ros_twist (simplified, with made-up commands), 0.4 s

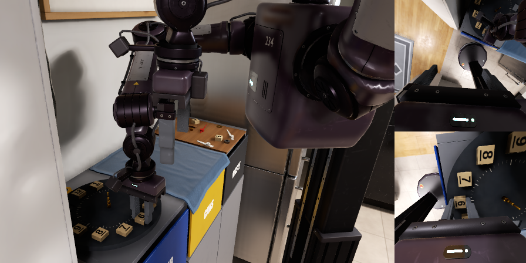R 397 -5 48, 0 0 -100, 84 -55 0, 27. L 329 161 341, 0 0 -100, -28 -96 0, 110. Base. Camera 365 605 553, -14 -90 -40, -99 14 5

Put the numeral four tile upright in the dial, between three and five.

right_twist: {linear: {x: 0.000, y: 0.001, z: 0.010}, angular: {x: 0.00, y: 0.00, z: 0.00}}
right_gripper: {position: 0.042}
left_twist: {linear: {x: 0.000, y: 0.000, z: 0.000}, angular: {x: 0.00, y: 0.00, z: 0.00}}
left_gripper: {position: 0.110}
cmd_vel: {linear: {x: 0.000, y: 0.000}, angular: {z: 0.000}}
